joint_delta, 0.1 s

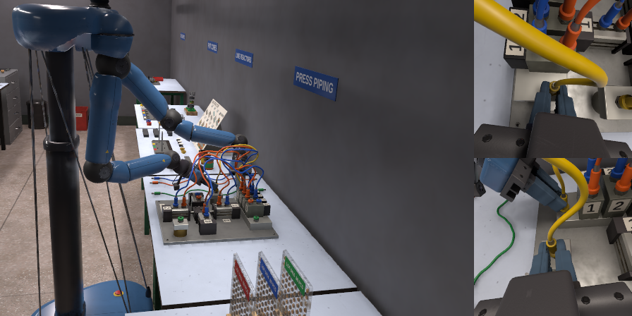R joints -32 -16 109 -30 -43 37, 480 -56 894, 82 11 -56, 14 -99 0, 12. L joints -14 36 46 41 -79 -90, 599 -61 874, -8 -64 -76, -99 12 0, 12. Torso joints 735. Base. Camera 115 -1790 1559, 24 93 -29, 97 -24 7

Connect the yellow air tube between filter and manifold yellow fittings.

R498498504496503503488 L500493519501493505488 T501
